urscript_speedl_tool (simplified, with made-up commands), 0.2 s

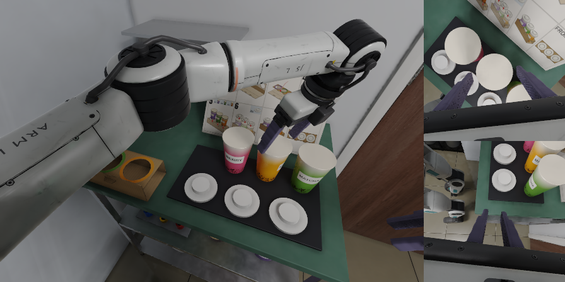R 346 367 139, -45 87 21, 42 0 91, 30. L 176 347 369, -14 96 24, 87 0 50, 103. Base. Head 14 43. Camera 509, 0 69 73, 100 0 0

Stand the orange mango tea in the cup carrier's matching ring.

right: speedl(in_tool([0.000, 0.000, 0.000, 0.00, 0.00, 0.00]), a=5)
right: rq_move(196)
left: speedl(in_tool([0.002, 0.001, 0.121, 0.00, 0.00, 0.00]), a=5)
left: rq_move(49)
set_base([0.000, 0.000, 0.00])
set_head([0.00, 0.00])
